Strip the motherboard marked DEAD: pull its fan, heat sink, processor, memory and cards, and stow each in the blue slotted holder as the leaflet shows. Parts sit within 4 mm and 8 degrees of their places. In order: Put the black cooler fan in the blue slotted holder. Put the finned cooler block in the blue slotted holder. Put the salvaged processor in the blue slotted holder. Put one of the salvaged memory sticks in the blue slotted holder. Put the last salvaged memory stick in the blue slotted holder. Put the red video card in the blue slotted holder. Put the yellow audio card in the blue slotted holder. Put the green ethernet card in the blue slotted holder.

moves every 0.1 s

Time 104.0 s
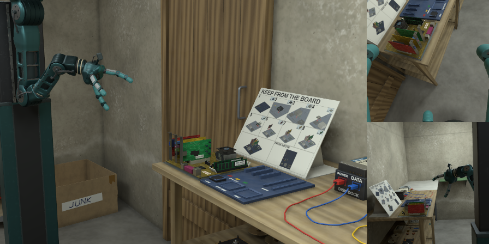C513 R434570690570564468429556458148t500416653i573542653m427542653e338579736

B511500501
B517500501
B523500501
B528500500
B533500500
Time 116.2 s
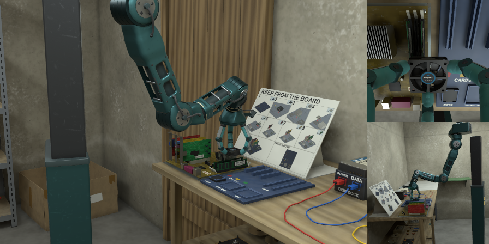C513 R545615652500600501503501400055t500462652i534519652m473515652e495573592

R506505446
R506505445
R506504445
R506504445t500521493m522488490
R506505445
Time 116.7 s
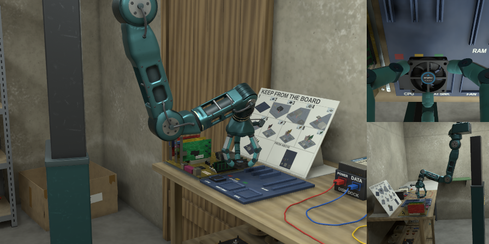C513 R549617620500600501503501400055t500462652i534519652m473515652e489577580

R506505445
R506505447
R505509453
R504513463
R503518479
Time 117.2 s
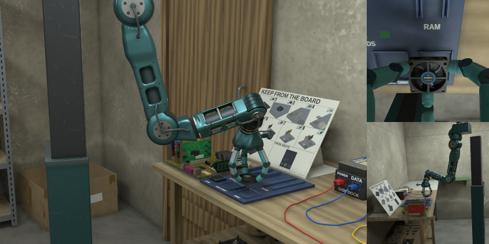C513 R551621595500600501503501400055t500462652i534519652m473515652e488577574

R501519493
R500513499
hold
Rm521489491
hold
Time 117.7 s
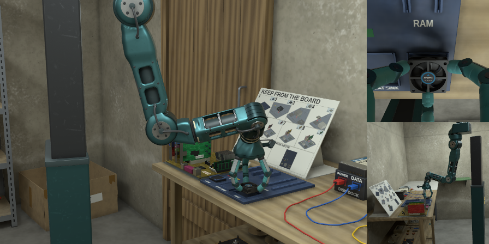C513 R552627592500600500503500400055t500462652i534519652m473515652e487578573

hold
R499501500
R499503501501500499500
R499504500
R499504500
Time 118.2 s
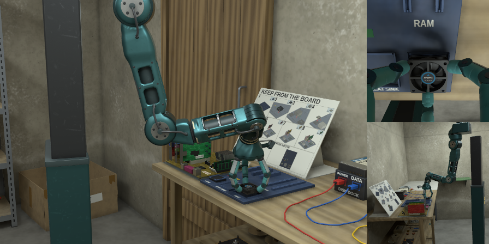C513 R552628592501600501503501400055t500462652i534519652m473515652e486578573

R499505500
R499505500
R500503500
R500501500
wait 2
R500501500t500511497i487492496m511494496
Rt500501500i499500500m501500500
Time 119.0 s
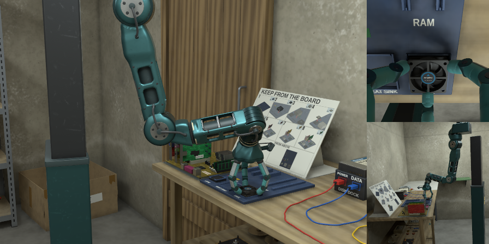C513 R552630592501600501503501400057t500461652i534520652m473516652e486578573

Rt500499500i501500500m499500500
Rt500499500i501501500m498501500
Rt500499500i501501500m498501500
Rt500498500i502501500m497501500
Rt500493500i507504501m488507501
Rt500492500i508505501m489506501
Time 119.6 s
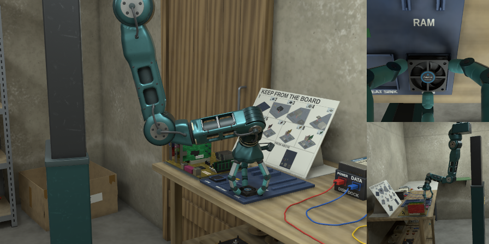C513 R551630592501600501503501400064t500457652i537521652m469518652e486578573

Rt500496500i509505501
Ri501501500
R500495500t500501500i497498500
R500488500t500501500
R500480503501500499500
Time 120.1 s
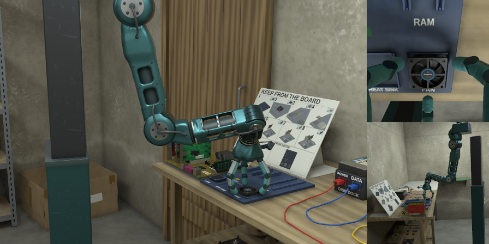C513 R551628592501600501503501400077t500453652i541524653m460523653e486578573

R499474508502499497500
R497476518504496495500
R495483532507493491500
R494489543509492488500
R493491546510492487500
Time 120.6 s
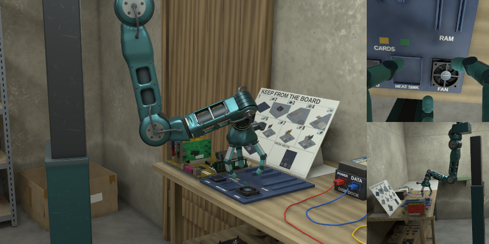C513 R550618605513599511512509401076t500453653i540523653m460523653e481579574

R493491546510491486500
R493492546510491486500
R494492546511491487500
R494491545511491487500
R494491546511491486500
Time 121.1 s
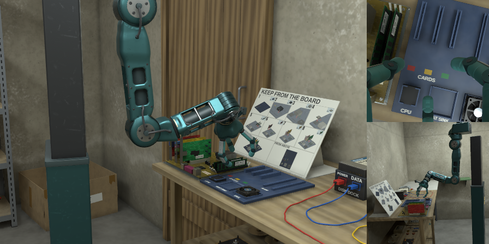C513 R547613630533589532532522408076t500453653i540523653m460523653e472579574

R494492546510491486500
R494492546510491486500
R494492545511491486500
R494492544511492487500
R495493540509492488500
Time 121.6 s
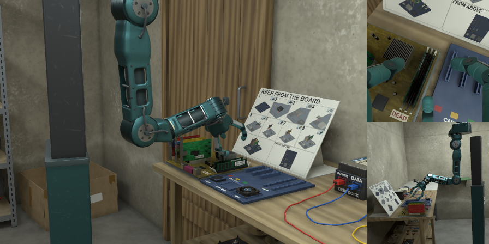C513 R543608655546571553552527419076t500453653i540523653m460523653e471579574

R497494534508493490500
R498496526506495492500
R498497516504497495500
R499498507
hold
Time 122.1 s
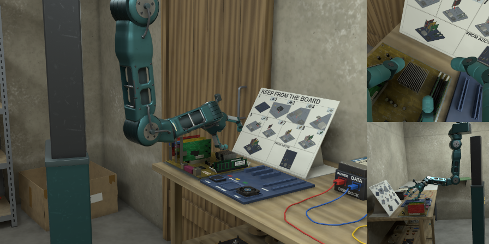C513 R542605667550560563561527426076t500453653i540523653m460523653e473579576

hold
Rt500487500i492495500m509495500
Rt500483499i495497502m505497502
Rt500485499i495497502m505497502
Rt500490500i495497502m505497502
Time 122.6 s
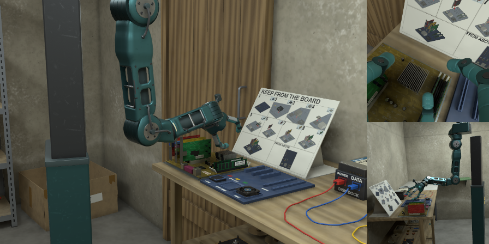C513 R542605667549560563561527426079t500437652i535520655m466520654e473579576

Ri493496501m506496501
Rt500496500i492496500m507496500
Rt500498500i492495499m508495499
Ri491495499m508495499
Ri492495499m508495499
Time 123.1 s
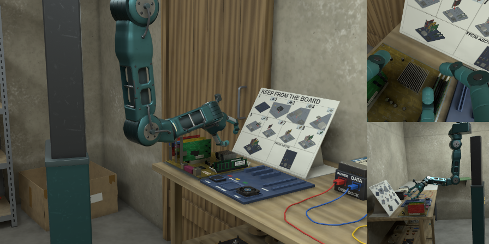C513 R542605667549560563561527426065t500432652i523513654m477514654e473579576

Ri492495499m508495499
Ri492495498m508495498
hold
Rm504498499
R501503501497500501500
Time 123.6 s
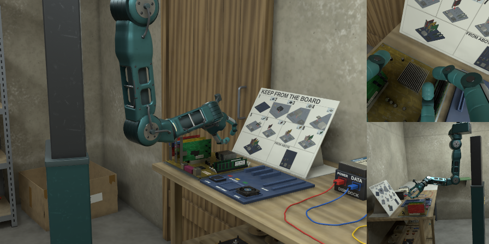C513 R542605667549560563561527426051t500432652i514508652m486508652e473579576

R502505502494500503500
R503508504490501505500
R504510505487502506500
R504511506485502507500
R504512505484502507500
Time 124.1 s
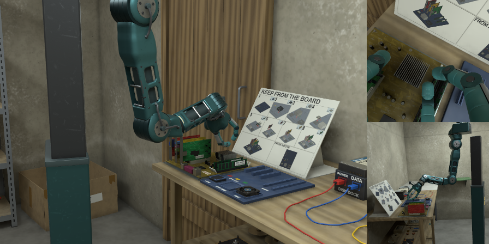C513 R544611669544577547557516419050t500432652i514508652m486508652e479578582

R505513505483502507500
R505513505484502507500
R504516505486502507500
R503520504488502506500
R502521502493501503500
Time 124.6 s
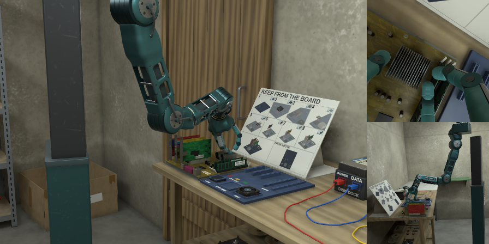C513 R546620671536590523553501415050t500432652i514508652m486508652e489575594

R500520501
R499516499500500500500
R500511499
R500506500
hold
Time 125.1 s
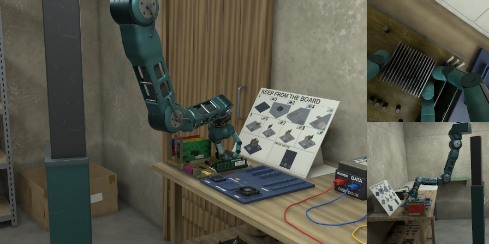C513 R546627671536591522553500415050t500432652i514508652m487508652e489574595

hold
Rm499501501
Rt500510500i498499500m502499500
Rt500512500i496498500m504498500
R501499499t500511500i496498500m505497500
Rt500504500i496497500
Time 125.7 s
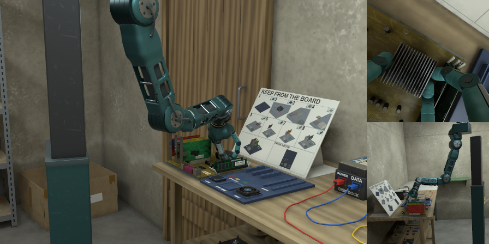C513 R545627671536591523553500415043t500437652i512507653m489507653e489574595

Ri495497500m500500499
Ri495497499
Ri494497499
Rt500511501i493496496m507496497
Rt500524499i480489486m520489488
